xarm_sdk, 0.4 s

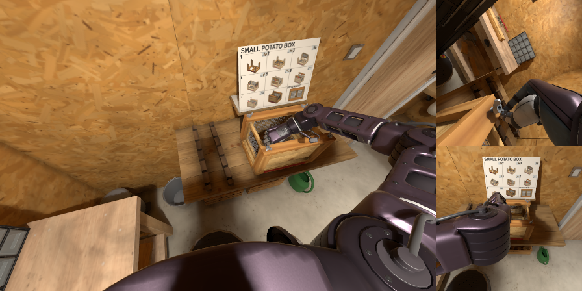R 443 -294 246, 30 19 -93, -26 96 11, 0, tips 12 33 104, 14 44 105, 5 38 53, -8 35 47, -18 35 43. Base. Head -11 54. Camera 122 -18 752, 57 -11 -81, -20 -98 0
arm.set_servo_cartesian([442.6, -294.5, 245.6, 173.3, 19.8, -167.2])
arm.set_gripper_position(0)
arm.move_thumb(12.5, 33.0, 104.1)
arm.move_index(13.8, 43.9, 105.4)
arm.move_middle(5.4, 37.7, 52.8)
arm.move_ring(-8.4, 35.0, 46.9)
arm.move_little(-18.1, 34.9, 42.8)
base.move(0.0, 0.0, 0.0)
head.move(-11.4, 54.4)

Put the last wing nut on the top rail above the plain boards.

arm.set_servo_cartesian([443.6, -293.9, 245.0, 173.3, 19.8, -167.2])
arm.move_thumb(14.9, 44.5, 100.1)
arm.move_index(15.9, 32.0, 100.5)
arm.move_middle(5.4, 37.7, 52.7)
arm.move_ring(-8.6, 35.2, 46.7)
arm.move_little(-17.6, 34.2, 43.3)
base.move(0.2, 0.1, 0.0)
